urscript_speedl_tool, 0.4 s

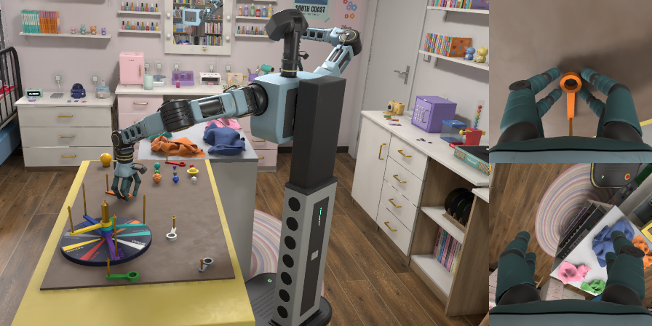R 253 394 2265, 0 100 0, -68 0 -74, 112, tips 19 -66 131, 19 66 131, -19 66 131, -19 -66 131. L -404 740 1546, 1 100 0, -40 0 -91, 29, tips 18 23 131, 19 -22 131, -19 -22 131, -19 22 131. Base. Camera 766, 2 36 93, 100 -5 0

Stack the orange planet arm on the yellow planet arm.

speedl(in_tool([0.000, 0.000, 0.000, 0.00, 0.00, 0.00]), a=5) # right
rq_move(0) # right
set_thumb([0.000, 0.000, 0.000]) # right
set_index([0.000, 0.000, 0.000]) # right
set_middle([0.000, 0.000, 0.000]) # right
set_ring([0.000, 0.000, 0.000]) # right
speedl(in_tool([0.001, -0.001, 0.001, 0.00, 0.00, 0.00]), a=5) # left
rq_move(212) # left
set_thumb([0.000, -0.013, 0.000]) # left
set_index([0.000, 0.013, 0.000]) # left
set_middle([0.000, 0.012, 0.000]) # left
set_ring([0.000, -0.012, 0.000]) # left
set_base([0.000, 0.000, 0.000])
